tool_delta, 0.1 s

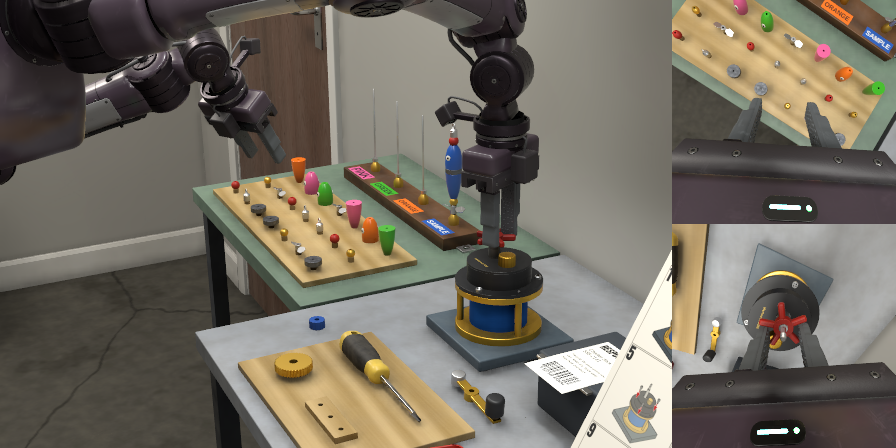R 192 542 1344, 0 100 -1, 64 0 77, 33. L -133 529 1684, 35 85 39, 77 -3 -63, 49. Base. Camera 693, -1 36 93, 100 4 0

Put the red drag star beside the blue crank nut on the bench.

R500501500500500500535 L500500500 B500500500
